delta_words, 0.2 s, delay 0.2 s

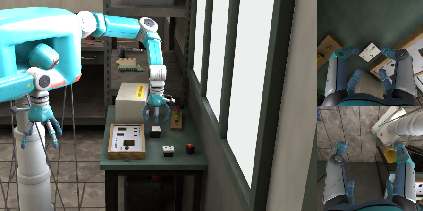R -377 637 1328, 0 100 0, 65 0 76, 126, tips 0 -73 123, 72 0 123, 0 72 123, -72 0 123. L 11 732 1757, 0 100 0, 6 0 -100, 69, tips 0 41 123, 41 0 123, 0 -41 123, -41 0 123. Base. Camera 815, 1 35 94, 100 -3 0

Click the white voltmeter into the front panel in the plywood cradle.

R right 0 L down 7 tipleft 4 open 1t500500499i500500500m500500500r500500500 B500500500
